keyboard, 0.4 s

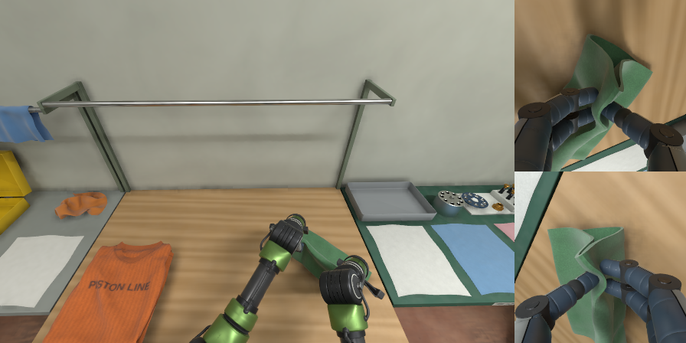R 291 713 352, 25 94 25, -65 35 -67, 1, tips 0 -10 143, 12 8 145, -12 9 145. L 151 712 498, 25 94 25, 27 -32 91, 1, tips 0 8 143, 12 -10 145, -12 -10 145. Base. Head 0 38. Camera 1627, 0 62 79, 100 0 0

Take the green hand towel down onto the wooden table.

R> a25 f29 s26 i2 l2 x1 L> a26 f31 s27 i2 l2 x1
